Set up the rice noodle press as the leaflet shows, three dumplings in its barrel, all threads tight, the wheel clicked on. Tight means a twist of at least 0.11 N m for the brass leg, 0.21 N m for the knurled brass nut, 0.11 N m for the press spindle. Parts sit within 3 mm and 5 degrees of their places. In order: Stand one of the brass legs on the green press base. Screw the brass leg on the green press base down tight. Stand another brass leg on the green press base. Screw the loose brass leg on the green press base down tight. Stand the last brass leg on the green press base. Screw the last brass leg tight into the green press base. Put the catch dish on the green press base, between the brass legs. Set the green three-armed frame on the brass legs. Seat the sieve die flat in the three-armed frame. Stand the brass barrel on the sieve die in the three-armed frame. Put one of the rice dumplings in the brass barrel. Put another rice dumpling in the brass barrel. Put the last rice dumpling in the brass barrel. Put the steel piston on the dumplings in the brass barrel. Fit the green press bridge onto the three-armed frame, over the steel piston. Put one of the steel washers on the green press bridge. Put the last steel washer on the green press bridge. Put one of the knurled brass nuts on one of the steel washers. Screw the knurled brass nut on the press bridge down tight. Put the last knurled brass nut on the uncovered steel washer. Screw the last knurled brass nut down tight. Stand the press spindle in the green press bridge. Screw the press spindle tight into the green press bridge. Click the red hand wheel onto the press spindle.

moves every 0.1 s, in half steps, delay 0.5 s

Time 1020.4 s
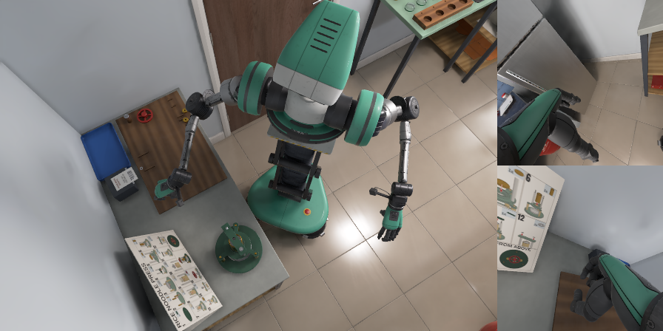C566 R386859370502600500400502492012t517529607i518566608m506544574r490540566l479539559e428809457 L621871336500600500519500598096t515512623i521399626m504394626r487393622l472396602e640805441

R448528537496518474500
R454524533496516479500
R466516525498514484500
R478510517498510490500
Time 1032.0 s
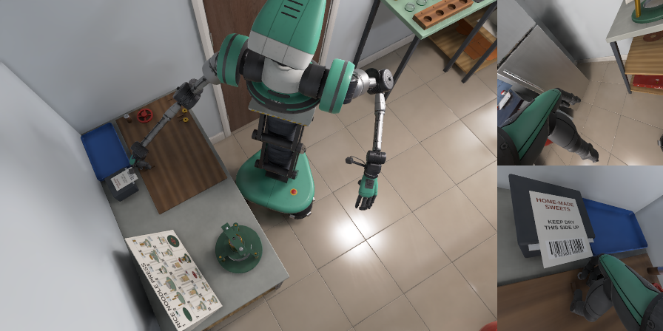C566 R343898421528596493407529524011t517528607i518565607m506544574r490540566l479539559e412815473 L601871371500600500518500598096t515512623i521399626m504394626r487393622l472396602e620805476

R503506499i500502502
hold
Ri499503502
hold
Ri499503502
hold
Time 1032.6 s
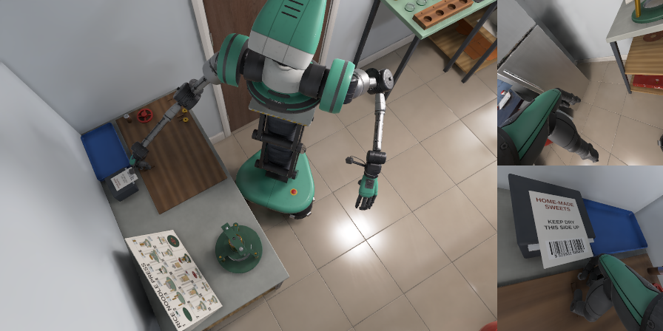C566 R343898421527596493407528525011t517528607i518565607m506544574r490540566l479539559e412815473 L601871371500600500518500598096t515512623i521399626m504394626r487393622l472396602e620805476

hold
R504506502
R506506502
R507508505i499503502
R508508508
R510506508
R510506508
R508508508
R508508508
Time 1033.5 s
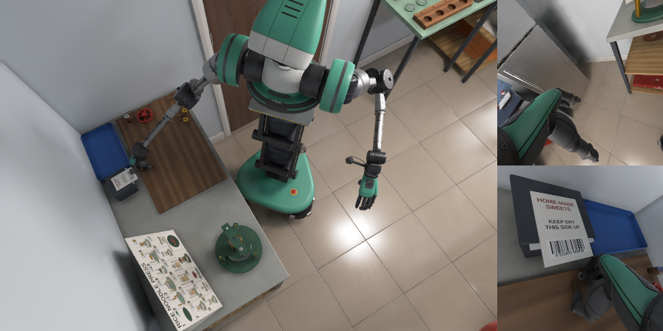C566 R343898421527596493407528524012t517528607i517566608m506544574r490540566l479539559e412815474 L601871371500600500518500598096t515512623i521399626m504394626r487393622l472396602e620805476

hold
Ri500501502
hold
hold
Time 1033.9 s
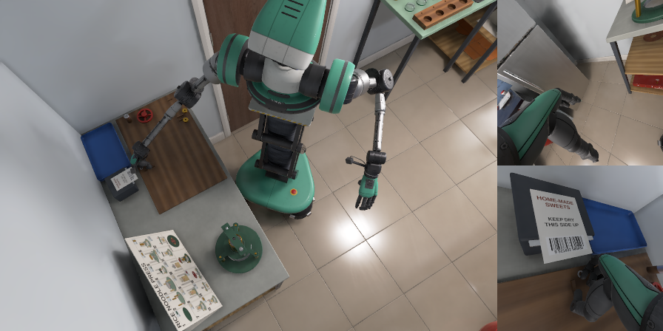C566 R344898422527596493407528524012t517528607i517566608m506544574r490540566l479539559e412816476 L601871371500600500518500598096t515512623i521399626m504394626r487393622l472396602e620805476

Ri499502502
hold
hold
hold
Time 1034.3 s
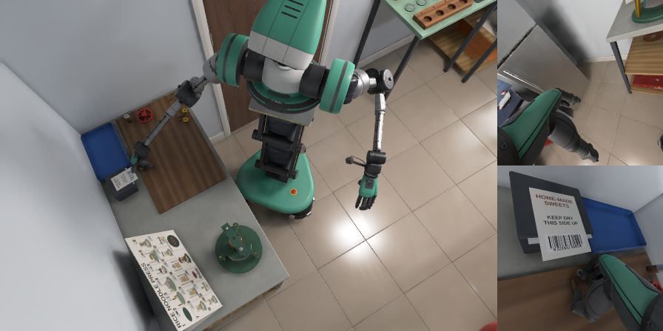C566 R345898422527596493407528524011t517528607i518565608m506544574r490540566l479539559e412816477 L601871371500600500518500598096t515512623i521399626m504394626r487393622l472396602e620805476

R503504503
R504498502t500497499i499505502
R505490498501500503500t499492500i498512501
R505482493501500507500t498486503i498515501e497496518
R508480490502500510500t497484510i498515508
R510480487504500512500t498487511i500509509
R509484489504500512500i500505508
R506488492503500508500t499497503
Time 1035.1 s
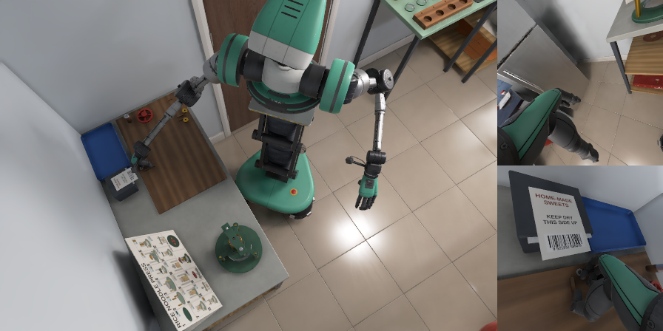C566 R346898422528596493407528524014t517527606i517568609m506544574r490540566l479539559e412816478 L601871371500600500518500598096t515512623i521399626m504394626r487393622l472396602e620805476

Rt499499501
Rt501499500
R500500500t501499500
hold
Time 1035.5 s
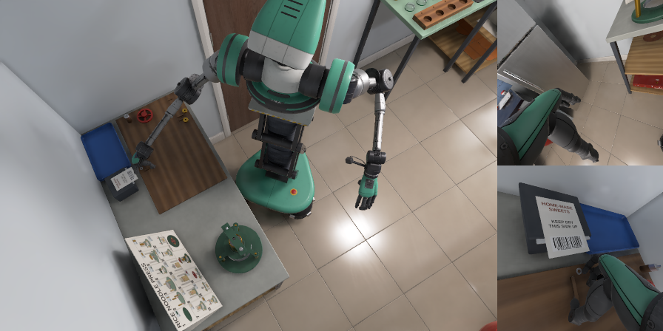C566 R347894420519598495405520525040t515510616i515585617m506544574r490540566l479539559e412816481 L601871371500600500518500598096t515512623i521399626m504394626r487393622l472396602e620805476

hold
hold
R501504498500500504500
R500508496
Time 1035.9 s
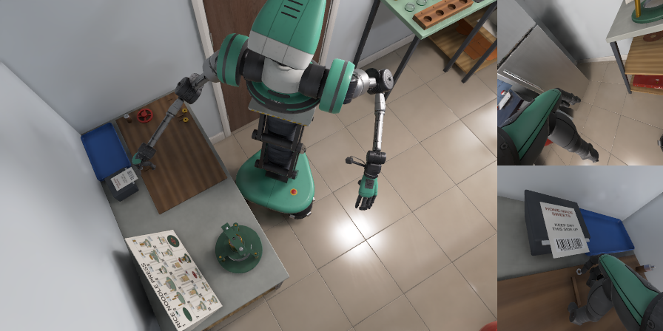C566 R347893420517598496405518525043t515507618i515586620m506544574r490540566l479539559e412816481 L601871371500600500518500598096t515512623i521399626m504394626r487393622l472396602e620805476

R500512494500498504500
R500512496
R501510498501500503500
R500508500
R502504505
R505504509
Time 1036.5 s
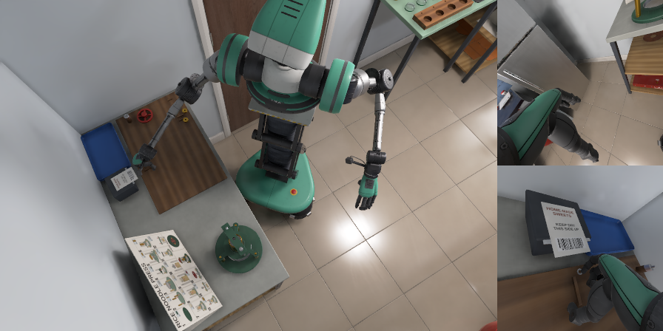C566 R347894419515599496404515525043t515507618i515586620m506544574r490540566l479539559e413816480 L601871371500600500518500598096t515512623i521399626m504394626r487393622l472396602e620805476

R505504515
R505504519
R507504520
R507504520i499501499
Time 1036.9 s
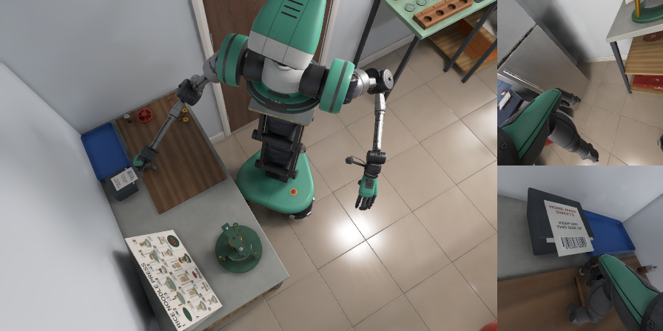C566 R347895419513599497404513525043t515507618i515586619m506544574r490540566l479539559e414817480 L601871371500600500518500598096t515512623i521399626m504394626r487393622l472396602e619805476

R507504520
R507502520
R504502517
R503502514
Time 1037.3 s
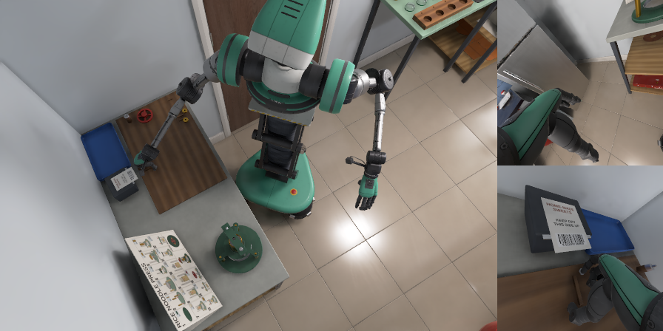C566 R348895421512599496404513525043t515507618i516586620m506544574r490540566l479539559e414817484 L601871371500600500518500598096t515512623i521399626m504394626r487393622l472396602e620805476

Ri499500501
hold
hold
Ri499501501
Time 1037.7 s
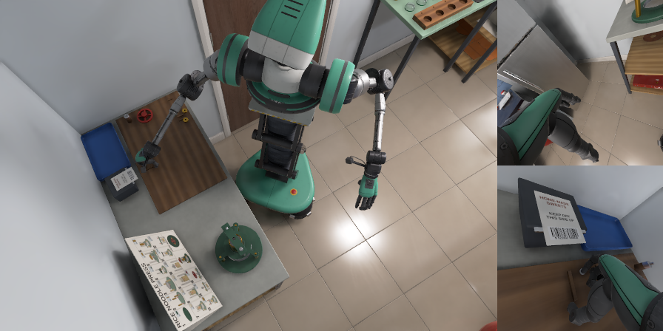C566 R349896425513599497404513525043t515507618i515586619m506544574r490540566l479539559e414817488 L601871371500600500518500598096t515512623i521399626m504394626r487393622l472396602e620805476

hold
hold
hold
hold
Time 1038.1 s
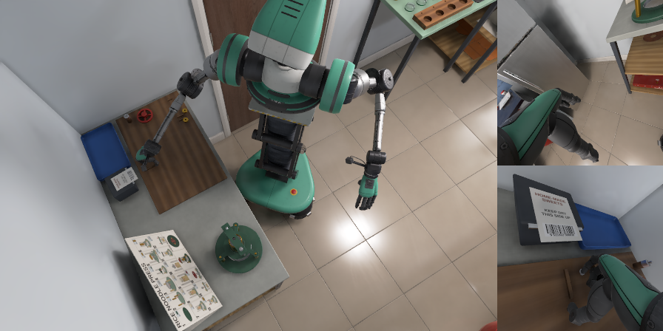C566 R349895426512599497404513525043t515507618i515586620m506544574r490540566l479539559e414817489 L601871371500600500518500598096t515512623i521399626m504394626r487393622l472396602e620805476

R501500503i500501500
R501496503t500502497i500498496
R497492501500498500500t501509489i501492488
R493488501499496502500t502512489i502488489
R488492504500494504500t502511492i502489493
R482498506501492507500t501509497i501490498
R480500507502490510500t501510499i501494499
R480502507502488510500i501495500
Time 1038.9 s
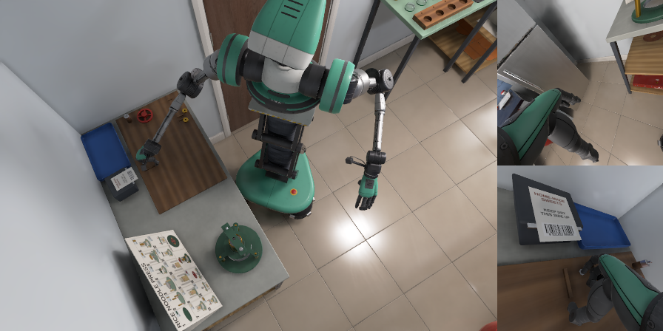C566 R349895427513599497404513524038t515511615i515582615m506544574r490540566l479539559e414816489 L601871371500600500518500598096t515512623i521399626m504394626r487393622l472396602e620805476

R480502507502488510500t499496499i500499499
R481502505502490510500t499498499i500495499m500500498r500501498l500500498
R485500505501492509500t500499500i500498500m500500501r500501500l500500501
R490500504500494506500m500500501l500500501
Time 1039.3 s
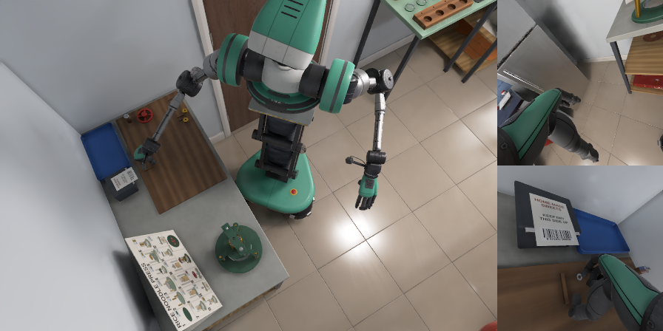C566 R346894428508600498402508519018t517524607i517569608m506544574r490540566l479539559e413815491 L601871371500600500518500598096t515512623i521399626m504394626r487393622l472396602e620805476

R495500502t501504501r500500501l500500501
Rt500501499i500498499m500500499
Rt500502500i499500500m499500500
Rt500501499i500499499m499500500
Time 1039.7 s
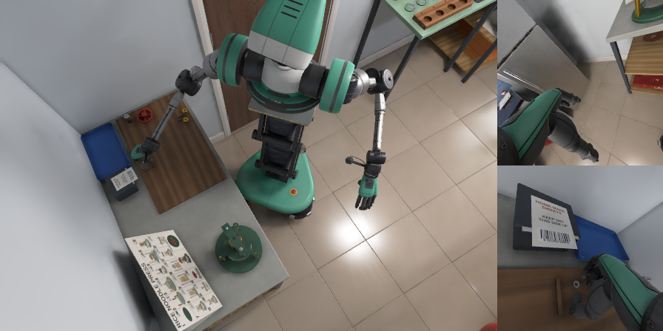C566 R341894429501600500401501511015t517524606i518565607m506544573r490541565l479539559e412815491 L601871371500600500518500598096t515512623i521399626m504394626r487393622l472396602e620805476

Rt500503499i500497499m500500498r500500498l500500498
Rt500501500i500501500m501500500r500499500l501500500
Rt500500501i500501501m500500501
Rr500500501l500500501
hold
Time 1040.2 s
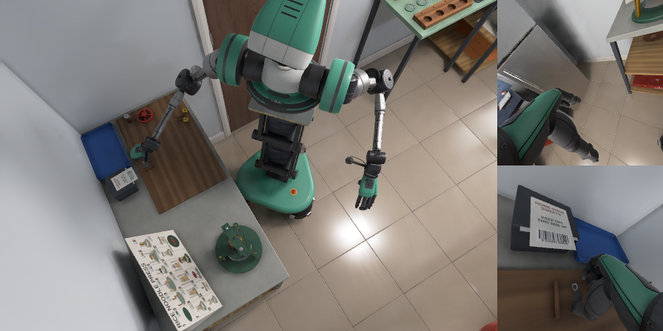C566 R341894429500600500401500510011t517528606i518564607m506544574r490541566l478539559e412814492 L601871371500600500518500598096t515512623i521399626m504394626r487393622l472396602e620805476

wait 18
R499504502
R498510504
R498514504
R499516502
R501516503
R502514501
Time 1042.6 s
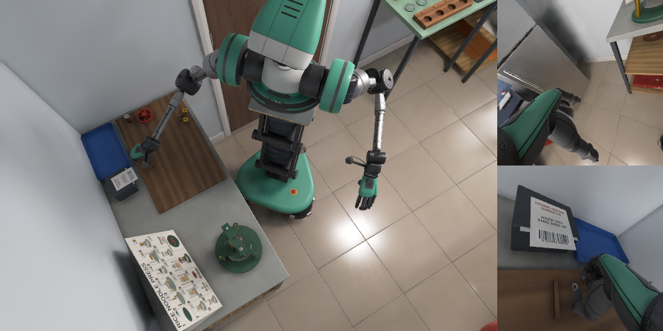C566 R341895429500600500401500510011t517529607i518566608m506544574r490540566l478539560e412815492 L601871371500600500518500598096t515512623i521399626m504394626r487393622l472396602e620805476

R500514500
R500512500
R499506502
hold
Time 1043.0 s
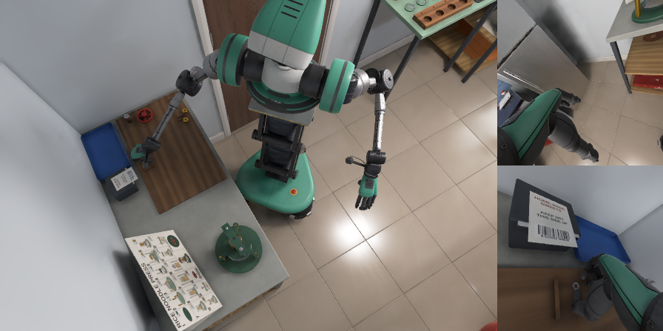C566 R340898430500600500401500510011t517529607i518566608m506544574r490540566l478539560e413816490 L601871371500600500518500598096t515512623i521399626m504394626r487393622l472396602e620805476

hold
R500504500t500503500i500498500
Rt500505500i500495500
hold
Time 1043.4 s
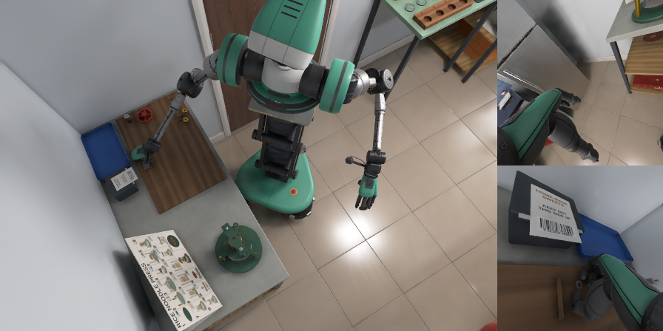C566 R340900430500600500401500510011t517529606i518565607m506544574r490540566l478539560e414816489 L601871371500600500518500598096t515512623i521399626m504394626r487393622l472396602e620805476

Ri500495500
Ri500495500
Rt500502500
Rt500502500i500495500
Rt500503500
Rt500500499i500499499
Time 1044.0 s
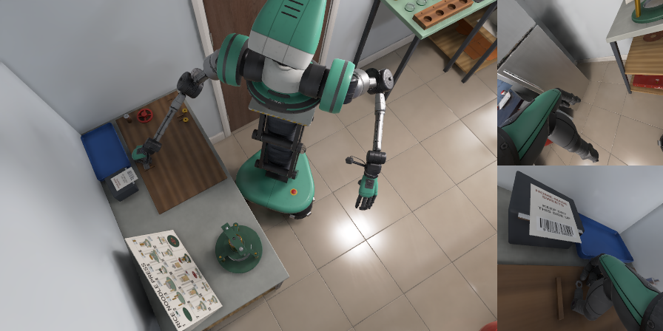C566 R340900430500600500401500510006t517532606i518562607m506543574r490540566l478539560e414816489 L601871371500600500518500598096t515512623i521399626m504394626r487393622l472396602e620805476

R502506501t501503498i501497498m500500498r500500498l501500498
Rt501504497i501495497m500500497r500500497
Rl501500497
Rm500500497r500500497l501500497
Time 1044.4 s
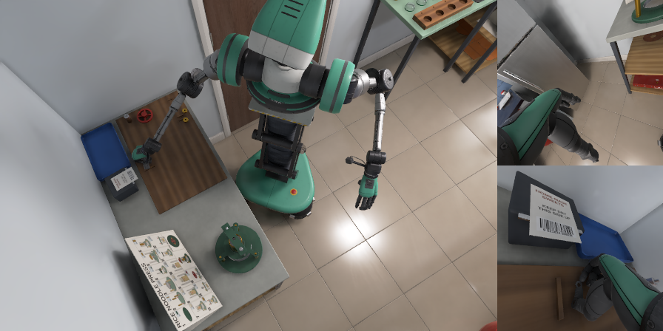C566 R340900430500600500401500510003t517533607i518559608m506543574r490540566l478539560e414816489 L601871371500600500518500598096t515512623i521399626m504394626r487393622l472396602e620805476

Rt500505498m500500497r500500497
Rm500500497l500500498
Rm500500497r500500497l500500498
hold
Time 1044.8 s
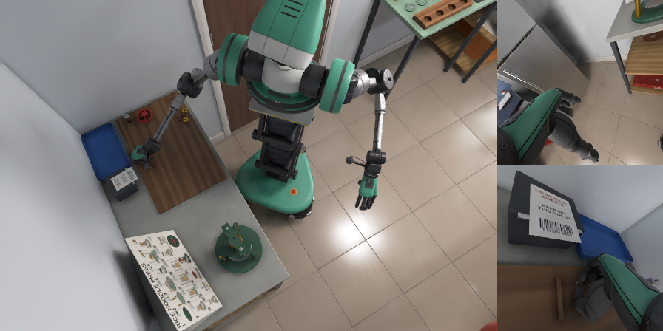C566 R340900430500600500401500510003t518533606i518559607m506543572r490540564l479539558e414816489 L601871371500600500518500598096t515512623i521399626m504394626r487393622l472396602e620805476

Rm500500497r500500497l500501498
R502502501
R502498501m500500497r499501498l500501498
R500492500
R500486500
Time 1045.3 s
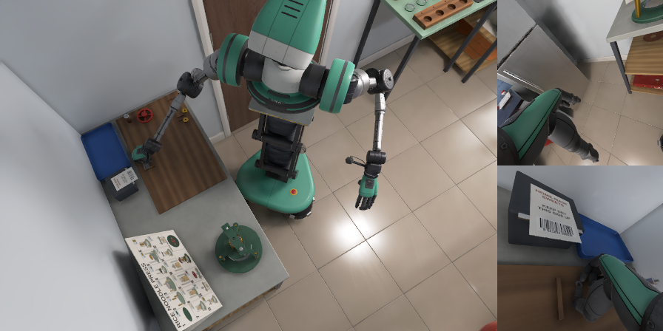C566 R340900430500600500401500510003t518533606i518559607m506544567r491540560l479539554e414816489 L601871371500600500518500598096t515512623i521399626m504394626r487393622l472396602e620805476

R500480500t500503498i501496498m500501499r500502499l500501499
R500478500t500502499i501497499m500501500r500502500l500501500
R500478500m500500502r500501501l500500501e489488511
R500478500i500497499m500500503r500500502l501499502
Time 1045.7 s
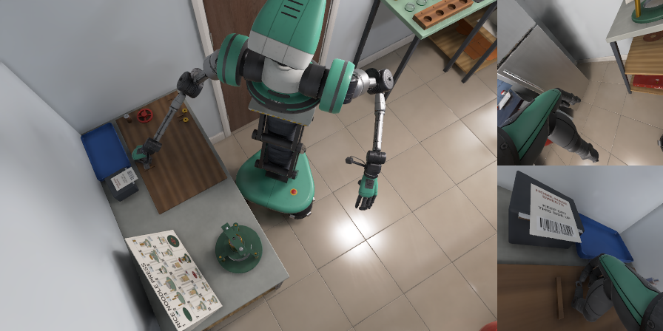C566 R340900430500600500401500510003t518533606i518559607m506544564r490541557l479540552e414816490 L601871371500600500518500598096t515512623i521399626m504394626r487393622l472396602e620805476

R500482500m500500503r500499502l501499502
hold
hold
R500498500
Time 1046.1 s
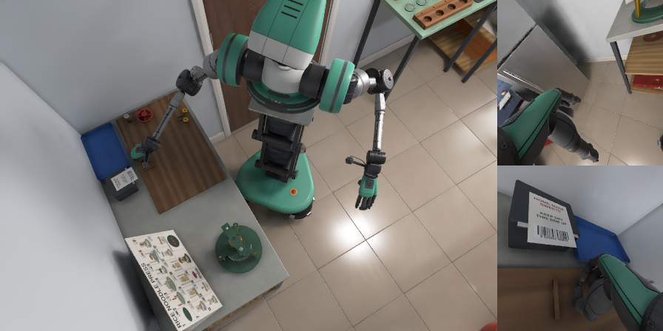C566 R340895430500600500401500510004t518533606i519559608m506544564r490542557l478541552e412814492 L601871371500600500518500598096t515512623i521399626m504394626r487393622l472396602e620805476

hold
hold
hold
hold
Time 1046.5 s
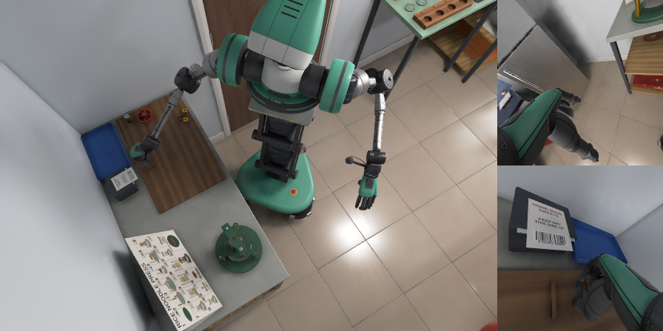C566 R341893430500600500401500510003t518533606i518559608m506544567r490541559l479540554e412813493 L601871371500600500518500598096t515512623i521399626m504394626r487393622l472396602e620805476

R504486495500498500500
R508472490500496500500
R518458482500492500500
R533452473500488500500
R547446459500482500500t499502499m500500501r500500501l500500501
R558446448501476498500i501496498
R566450441501472498500t499503499m500500499r500501499l500501500
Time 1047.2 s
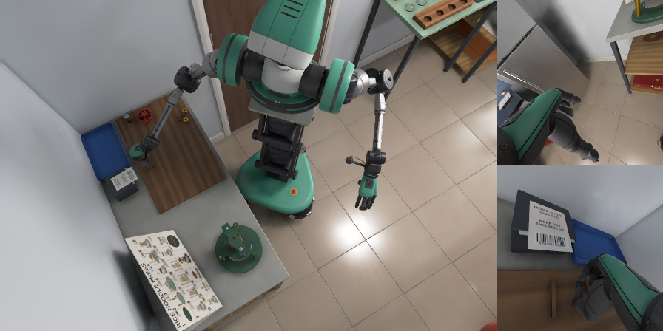C566 R341890429500600500400500509003t518533606i518559608m506544567r490541559l479540554e411812495 L601871371500600500518500598096t515512623i521399626m504394626r487393622l472396602e620805476

R573456435501470498500t500504498i501495497m500500498l500501498e490488498
R573460433501470498500m500500497r500501497
R573460433501470498500t501505498i501494497l500501498
R575462434501468498500m500501498
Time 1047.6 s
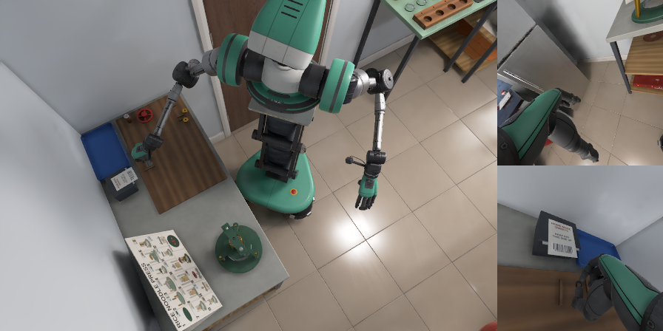C566 R351878421499600500400499495003t517533606i518559608m506544567r490541560l479540554e410809499 L601871371500600500518500598096t515512623i521399626m504394626r487393622l472396602e620805476

R575460434498468499500t500503498i501496498
R575460434498470499500
R575460434501470498500t499502499i500498499m500499502r500500501l501499501
R575462434501470498500i500497499r500499502l501499502e497506460
